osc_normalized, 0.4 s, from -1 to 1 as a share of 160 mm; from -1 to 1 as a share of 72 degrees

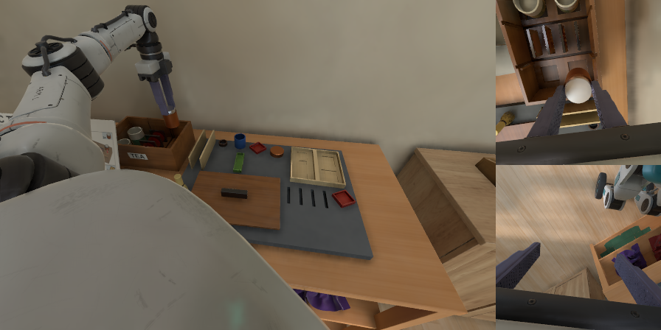R 250 -351 302, 0 0 -100, 0 100 0, 128. L 338 747 185, 0 0 -100, 76 65 0, 45. Base. Head 49 44. Camera 124 62 531, 47 54 -69, 75 -66 0

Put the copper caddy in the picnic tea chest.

[0.000, 0.000, 0.000, 0.000, 0.000, 0.000, -1.00, 0.000, -0.003, -0.312, 0.000, 0.000, 0.003, 0.45, 0.000, 0.000, 0.000, 0.000, 0.000]
